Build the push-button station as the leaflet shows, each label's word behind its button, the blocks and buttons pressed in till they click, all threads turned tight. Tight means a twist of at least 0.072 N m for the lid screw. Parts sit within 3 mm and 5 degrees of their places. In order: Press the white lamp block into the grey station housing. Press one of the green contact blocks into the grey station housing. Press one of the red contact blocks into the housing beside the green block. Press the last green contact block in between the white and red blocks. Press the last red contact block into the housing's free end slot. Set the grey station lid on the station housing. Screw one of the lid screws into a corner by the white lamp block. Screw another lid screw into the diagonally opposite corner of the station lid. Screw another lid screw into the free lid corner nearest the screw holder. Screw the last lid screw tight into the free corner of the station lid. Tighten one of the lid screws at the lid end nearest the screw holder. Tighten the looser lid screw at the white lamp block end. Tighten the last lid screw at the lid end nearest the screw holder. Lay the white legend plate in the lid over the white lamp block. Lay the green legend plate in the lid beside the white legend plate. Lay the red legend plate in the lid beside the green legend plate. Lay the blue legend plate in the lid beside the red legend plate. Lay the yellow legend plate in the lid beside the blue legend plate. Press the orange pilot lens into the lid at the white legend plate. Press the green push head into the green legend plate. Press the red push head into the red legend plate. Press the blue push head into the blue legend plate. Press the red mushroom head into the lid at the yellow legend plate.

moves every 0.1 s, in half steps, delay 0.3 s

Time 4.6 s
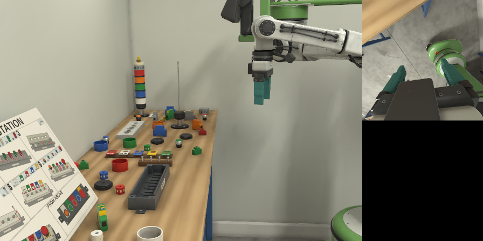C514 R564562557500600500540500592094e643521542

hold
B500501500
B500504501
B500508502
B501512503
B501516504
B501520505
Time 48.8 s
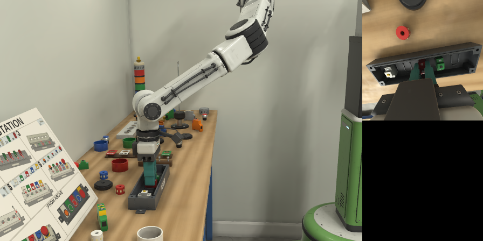C514 R475612510500600500511500599015e545511520

R500510500502500500500
R500518500
R500524502
R500532502
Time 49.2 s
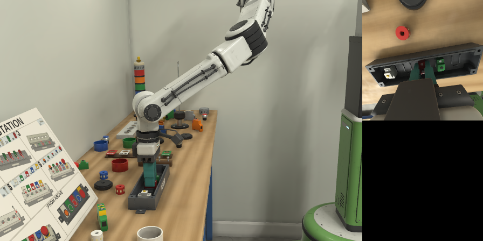C514 R474612510500600500511500599015e544511521

hold
hold
R500520500
R500508502
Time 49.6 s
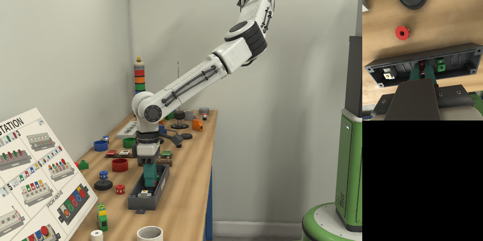C514 R475612510500600500511500599015e544512521

R500502500
R500496500
hold
hold
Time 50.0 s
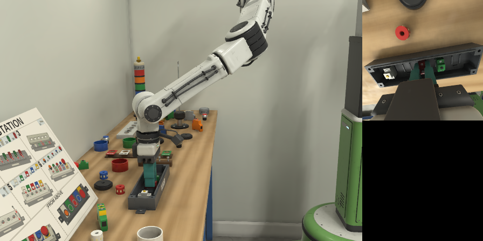C514 R475612510500600500511500599015e545512521

hold
R500496500500502500511
hold
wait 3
R500500502500500500500
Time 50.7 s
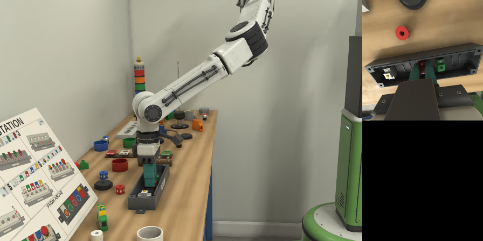C514 R474612510500600500512500599025e545511520

hold
hold
hold
R502482500e500480492
R500462500500500500503e506468488
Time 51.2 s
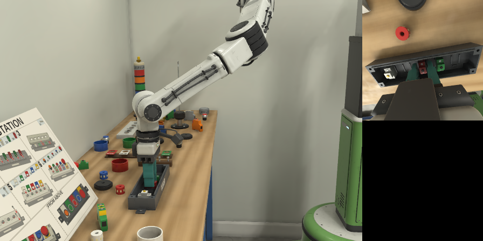C514 R474612510500600500512500599026e545511520

R494442504500498502500
R484434514500496504500
R463438533500490506500
R439450553502486506500
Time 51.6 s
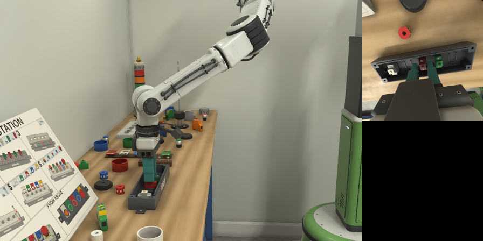C514 R474605511499600500511500599028e546506518

R423466568502484508500e450484511
R420478572500484510500e444488515
R418486574498482512500e442496519
R416492574498480514500e440502523
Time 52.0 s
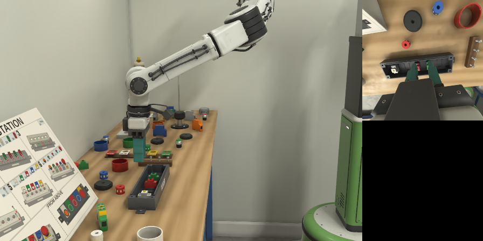C514 R462594521494600501502500600029e541500519

R416496572500480514500e435506529
R416500572500480512500e433506535
R418502572498482512500e427510542
R419504570496484510500e431510545
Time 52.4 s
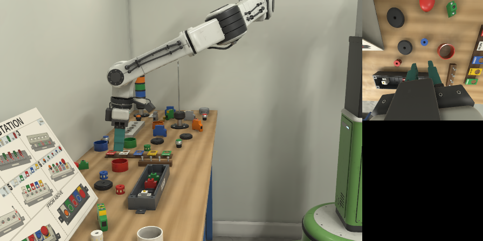C514 R444592537485599498488500599029e527500524

R427510562498488508500e435512547
R435514553498490506500
R447518541498494504500
R459520531
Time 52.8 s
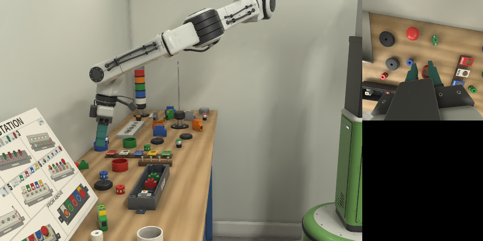C514 R425593553478597495475500597029e512502534

R474520517500500502500
R486518508
R494510502
hold
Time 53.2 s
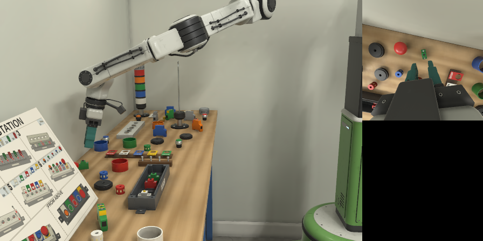C514 R417598559477597494473500596029e504507543

hold
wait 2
R494522498
R488546496500502500500
R488554498500504500500
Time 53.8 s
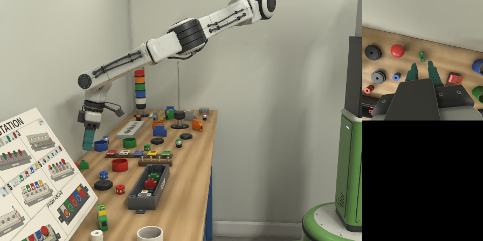C514 R417599559477597494473500596029e503508544

R488546498500504502500
R492536498
R494524498
R496514498
